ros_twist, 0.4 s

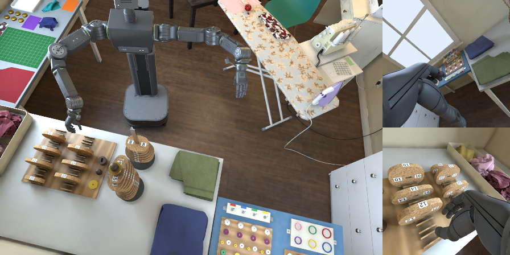R 666 -306 199, 23 30 -93, 38 -90 -20, 27, tips 13 20 105, 18 59 105, 4 59 105, -10 59 102, -23 61 91. L 504 629 449, 21 1 -98, -98 -5 -21, 81, tips 13 10 103, 18 -89 104, 3 -90 105, -11 -90 102, -24 -88 86. Base. Camera 1266 270 1569, -42 8 -90, 1 100 8

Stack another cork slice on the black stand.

right_twist: {linear: {x: -0.002, y: -0.110, z: -0.025}, angular: {x: -0.38, y: 0.16, z: 0.61}}
right_gripper: {position: 0.027}
right_thumb: {thumb_x: 0.000, thumb_y: 0.000, thumb_z: 0.000}
right_index: {index_x: 0.000, index_y: 0.000, index_z: 0.000}
right_middle: {middle_x: 0.000, middle_y: 0.000, middle_z: 0.000}
right_ring: {ring_x: 0.000, ring_y: 0.000, ring_z: 0.000}
right_little: {little_x: 0.000, little_y: 0.000, little_z: 0.000}
left_twist: {linear: {x: 0.000, y: -0.001, z: 0.000}, angular: {x: 0.00, y: 0.00, z: 0.00}}
left_gripper: {position: 0.081}
left_thumb: {thumb_x: 0.000, thumb_y: 0.000, thumb_z: 0.000}
left_index: {index_x: 0.000, index_y: 0.000, index_z: 0.000}
left_middle: {middle_x: 0.000, middle_y: 0.000, middle_z: 0.000}
left_ring: {ring_x: 0.000, ring_y: 0.000, ring_z: 0.000}
left_little: {little_x: 0.000, little_y: 0.000, little_z: 0.000}
cmd_vel: {linear: {x: 0.000, y: 0.000}, angular: {z: 0.000}}
